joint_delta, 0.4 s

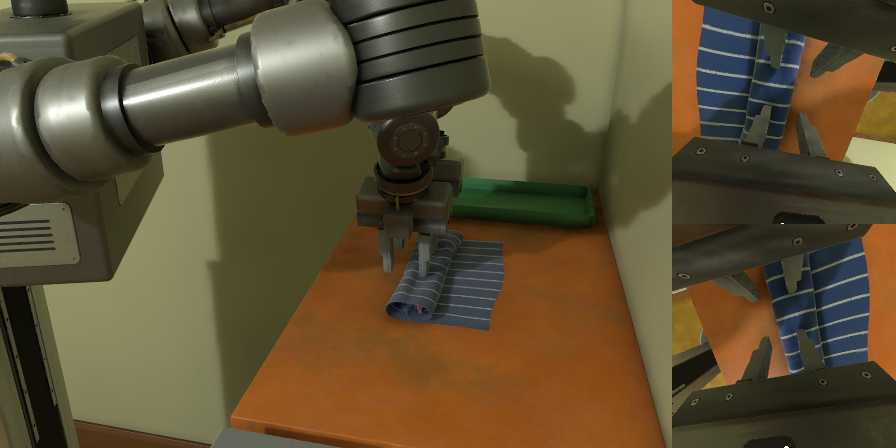R joints 106 20 -104 115 -62 3 117, 481 -67 890, 9 24 -97, 93 -37 0, 36. L joints 110 4 -114 93 -56 23 71, 506 -2 890, -7 -17 -98, -93 36 0, 36. Torso joints 638. Base. Camera 337 -831 1283, 6 92 -40, 100 -8 -2

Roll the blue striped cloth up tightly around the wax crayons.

R494514489407501537400501 L489444471352495564424501 B500500500
